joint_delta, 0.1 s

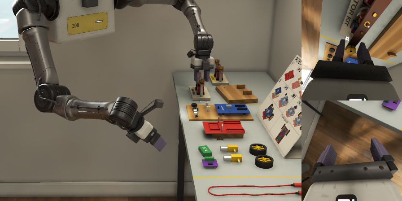R joints 33 13 -15 71 59 -88 112, 596 -153 905, 6 66 -74, 99 -15 -5, 94. L joints 31 85 -65 117 69 -62 8, 329 462 921, 0 0 -100, 47 88 0, 36. Torso joints 442. Base. Camera 1554 -1152 1557, -65 68 -35, 72 69 0

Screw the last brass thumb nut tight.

L504492504497501491501500 B500500500
